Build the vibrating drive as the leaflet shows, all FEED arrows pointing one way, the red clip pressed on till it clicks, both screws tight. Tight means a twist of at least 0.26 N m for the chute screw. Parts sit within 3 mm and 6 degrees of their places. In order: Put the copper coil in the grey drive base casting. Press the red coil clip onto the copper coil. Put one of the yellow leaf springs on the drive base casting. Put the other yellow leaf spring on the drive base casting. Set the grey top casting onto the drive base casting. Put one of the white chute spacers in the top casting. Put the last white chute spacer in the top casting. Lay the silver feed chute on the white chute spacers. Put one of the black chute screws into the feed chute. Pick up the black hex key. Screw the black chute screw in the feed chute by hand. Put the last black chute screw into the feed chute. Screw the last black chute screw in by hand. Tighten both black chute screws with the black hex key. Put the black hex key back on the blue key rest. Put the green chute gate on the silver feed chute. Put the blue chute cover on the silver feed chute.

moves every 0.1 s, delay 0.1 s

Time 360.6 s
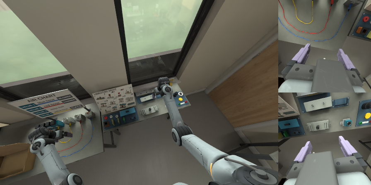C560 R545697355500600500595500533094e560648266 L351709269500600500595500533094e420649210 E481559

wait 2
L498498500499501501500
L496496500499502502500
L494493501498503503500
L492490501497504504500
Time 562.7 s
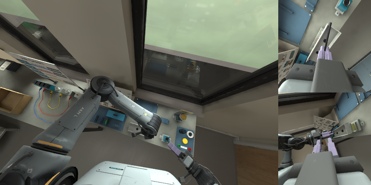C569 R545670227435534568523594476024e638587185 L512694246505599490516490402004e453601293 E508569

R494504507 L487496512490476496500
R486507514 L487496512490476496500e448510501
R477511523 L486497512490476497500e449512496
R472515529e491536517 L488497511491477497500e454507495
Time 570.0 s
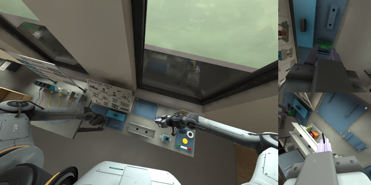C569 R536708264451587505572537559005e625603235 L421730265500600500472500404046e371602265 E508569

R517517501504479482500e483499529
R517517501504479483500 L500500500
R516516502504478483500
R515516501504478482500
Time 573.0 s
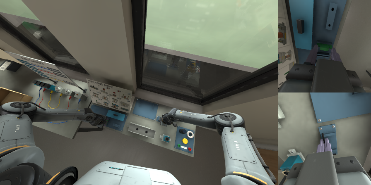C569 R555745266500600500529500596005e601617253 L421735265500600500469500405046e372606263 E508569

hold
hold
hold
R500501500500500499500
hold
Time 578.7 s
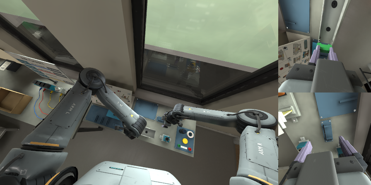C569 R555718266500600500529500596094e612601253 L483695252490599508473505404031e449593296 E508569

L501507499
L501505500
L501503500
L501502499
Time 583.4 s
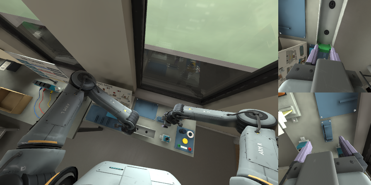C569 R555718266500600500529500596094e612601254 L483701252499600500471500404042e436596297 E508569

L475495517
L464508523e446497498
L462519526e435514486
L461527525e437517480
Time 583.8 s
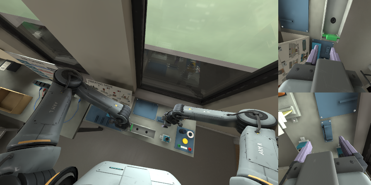C569 R555718266500600500529500596094e612601253 L470703262499600500471500404042e415596295 E508569

L462530524e447514478
L463531525e456511478
L464531524500499499500e464508479
L465532524e469509479
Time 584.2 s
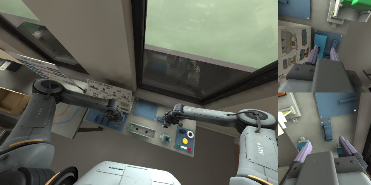C569 R555718266500600500529500596094e612601253 L453717272500600500471500404042e395601285 E508569

L466534523e478511482
L472532518
L482528513
L490519507
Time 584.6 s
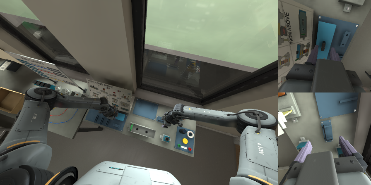C569 R555718266500600500529500596094e612601253 L441731281500600500472500404042e390605280 E508569

L496509502
hold
hold
hold
hold
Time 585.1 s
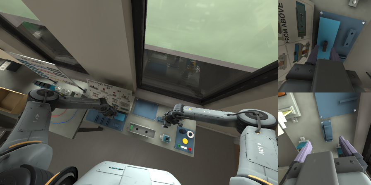C569 R555718266500600500529500596094e612601254 L440733281500600500471500404042e390606279 E508569

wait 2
L500507499500501500490
L500514498
L500517498
L500515500
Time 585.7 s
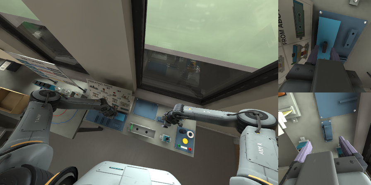C569 R555718266500600500529500596094e612601254 L440737281500600500471500404042e392609279 E508569

L500509500
hold
hold
hold
hold
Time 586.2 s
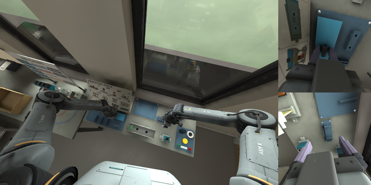C569 R555718266500600500529500596094e612601254 L440740281500600500471500404032e393611279 E508569

hold
hold
L500500500500500500468
hold
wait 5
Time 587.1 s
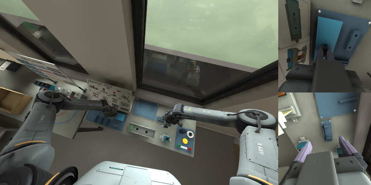C569 R555718266500600500529500596094e612601254 L440740281500600500471500404013e393611279 E508569

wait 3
L500489500
L500476500
L502462500e487477504
L505452497e487472505
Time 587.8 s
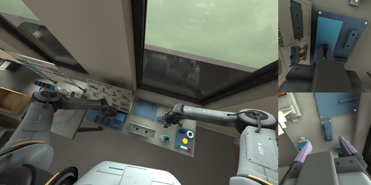C569 R555718266500600500529500596094e612601254 L440733281500600500471500404013e389605279 E508569

L509448495
L514450493
L520452490
L524454487499500501500e511485513
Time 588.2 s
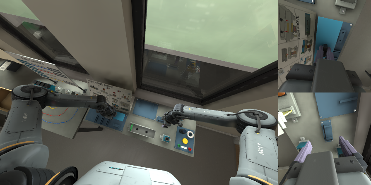C569 R555718266500600500529500596094e612601253 L445711278500600500471500404013e385595281 E508569

L529458484e521488518
L533462483498500501500e529490521
L537466480e538493523
L539469479498500500500e543494522
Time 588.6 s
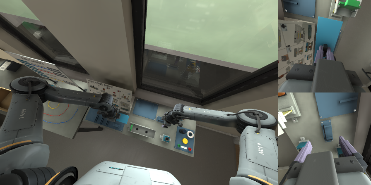C569 R555718266500600500529500596094e612601254 L458693271499600499471499404013e397591290 E508569

L541474478e554488523
L543477477498500501500e564482523
L545480476e569480518
L546484475498500500500e569477511
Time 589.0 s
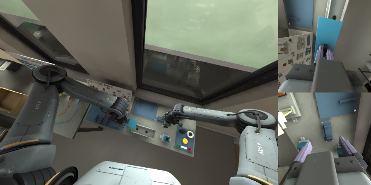C569 R555718266500600500529500596094e612601254 L477681261498600497471496404013e424584299 E508569

L545490475498500500500e567482503
L545497476498500501500e561497496
L544510476e552514491
L539524479e544524487
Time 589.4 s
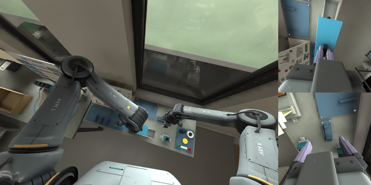C569 R555718266500600500529500596094e612601254 L497679250497600494471494405013e451582298 E508569

L527537485e530529487
L516543491e513536488
L507538496
L502527499
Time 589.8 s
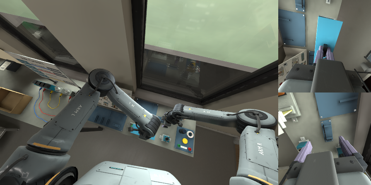C569 R555718266500600500529500596094e612601254 L508695244497600494471493405013e460596292 E508569

L500514501
hold
hold
hold
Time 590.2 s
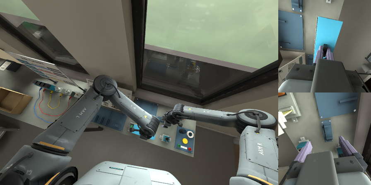C569 R555718266500600500529500596094e612601254 L508700244498600494471494405013e460598291 E508569

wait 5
L500499501499499500500
hold
L500500501500500500500
hold
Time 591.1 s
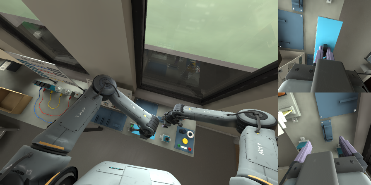C569 R555718266500600500529500596094e612601253 L508700244498600493472493404013e460598292 E508569

hold
L500503500
L500507500500501500500
L500507499
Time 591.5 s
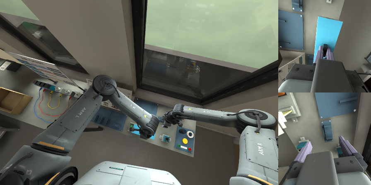C569 R555718266500600500529500596094e612601253 L508702244497600493471493404013e460599291 E508569

L500505500
L500503501
L500501502
L501500502
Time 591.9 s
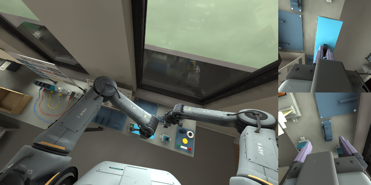C569 R555718266500600500529500596094e612601253 L508704244498600493471493405013e460600291 E508569

L501500502501500499500
L500500501502500499500
L500501500504500499500
L500502499504500499500
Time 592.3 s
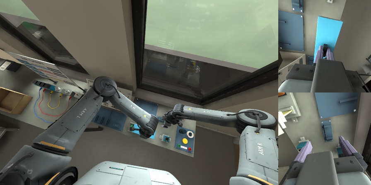C569 R555718266500600500529500596094e612601253 L508704245499600496471496404013e460600291 E508569

L500502499503500499500
L500504499
L500505499501500500500
hold
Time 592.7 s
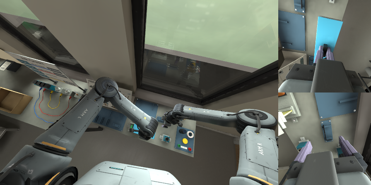C569 R555718266500600500529500596094e612601253 L508705245500600500471500404013e461601290 E508569

hold
L500500499
hold
L500500499500500500540
L500500499500500500540
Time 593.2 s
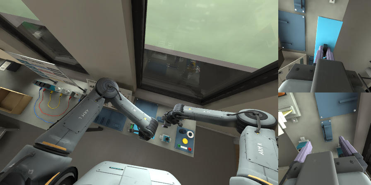C569 R555718266500600500529500596094e612601253 L508705244500600500471500404013e461601290 E508569

L500500500500501500540
L500500500500501500540
L500500499499500500540
L500500500500500500540
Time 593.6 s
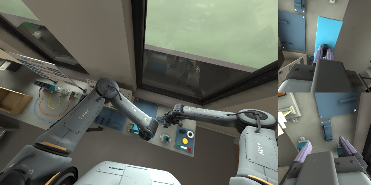C569 R555718266500600500529500596094e612601254 L508705244500600500471500404030e461602290 E508569

L500500501500500500540
L500500500500500500540
L500500500500500500540
hold
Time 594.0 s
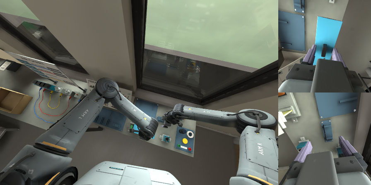C569 R555718266500600500529500596094e612601253 L508705244500600500471500404070e461602290 E508569

hold
hold
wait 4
L500499500
L500491500
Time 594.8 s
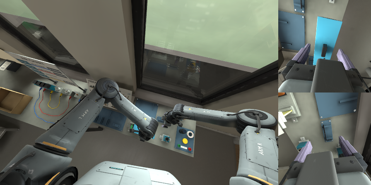C569 R555718266500600500529500596094e612601253 L508705244500600500471500404093e461601290 E508569

L499482501
L494475505
L486472509e487478512
L476472515e475475515
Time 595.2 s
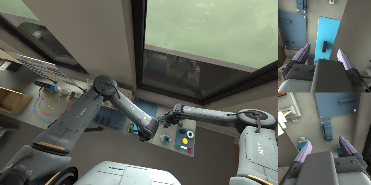C569 R555718266500600500529500596094e612601253 L506697246500600500471500404093e458595293 E508569

L468474520e466475514
L464478522
L466484521
L473495516
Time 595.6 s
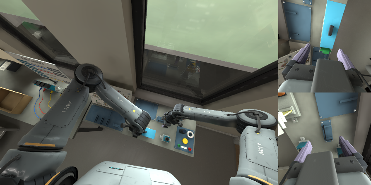C569 R555718266500600500529500596094e612601253 L492686255500600500471500404093e440585299 E508569

L482505511
L492506506
L498503502
hold
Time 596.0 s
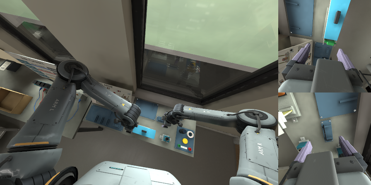C569 R555718266500600500529500596094e612601253 L486687259500600500471500404093e434584299 E508569

hold
hold
hold
hold
